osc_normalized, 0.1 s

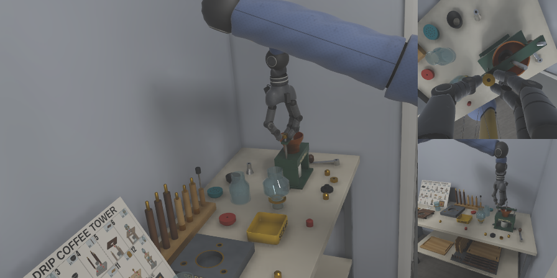R 423 -846 994, -1 0 -100, -87 -49 1, 19, tips 0 -22 177, 15 22 179, -15 17 178. Base. Camera 506 687 1620, 11 -92 -37, -99 -6 -13

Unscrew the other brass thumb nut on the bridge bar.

[0.001, -0.001, -0.003, -0.002, -0.004, -0.284, 0.66, 0.000, -0.009, 0.001, 0.000, 0.008, 0.001, 0.000, 0.009, 0.001, 0.000, 0.000, 0.000]
